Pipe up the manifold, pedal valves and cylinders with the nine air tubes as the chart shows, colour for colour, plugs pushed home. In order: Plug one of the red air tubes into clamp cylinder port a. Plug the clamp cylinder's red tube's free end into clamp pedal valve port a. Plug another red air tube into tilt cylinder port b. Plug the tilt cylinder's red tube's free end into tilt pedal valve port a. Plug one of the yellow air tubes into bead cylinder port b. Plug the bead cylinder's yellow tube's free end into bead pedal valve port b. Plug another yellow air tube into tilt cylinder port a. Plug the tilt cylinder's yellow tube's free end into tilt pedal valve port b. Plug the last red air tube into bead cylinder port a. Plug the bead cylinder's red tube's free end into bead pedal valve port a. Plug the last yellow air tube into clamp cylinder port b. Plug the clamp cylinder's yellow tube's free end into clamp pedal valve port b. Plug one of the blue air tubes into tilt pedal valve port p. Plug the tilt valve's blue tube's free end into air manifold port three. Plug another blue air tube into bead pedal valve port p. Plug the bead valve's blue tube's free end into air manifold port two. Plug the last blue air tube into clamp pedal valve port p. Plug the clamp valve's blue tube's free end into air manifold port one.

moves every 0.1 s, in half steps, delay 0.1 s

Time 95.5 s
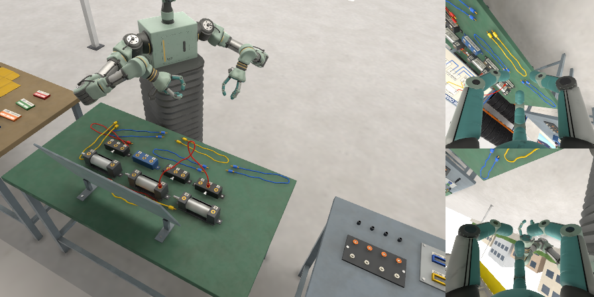C546 R464722553575564512484500599027t500479633i519511633m481510633e358717539 L525750593468584456550555568040t500528646i524486646m476486647e569737673

hold
hold
hold
R479500485508508508500
R456504462517518516500
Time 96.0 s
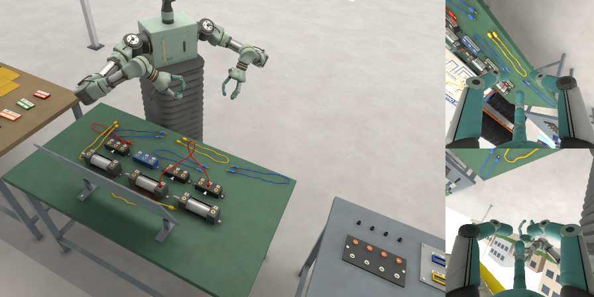C546 R464722553575565512484500599027t500479633i519511633m481510633e358717539 L525750593467584456550555568040t500528646i524486646m476486647e569737673

R427508433526530528500
R405512412533540537500
R389514398538550541500
R381518392539556545500
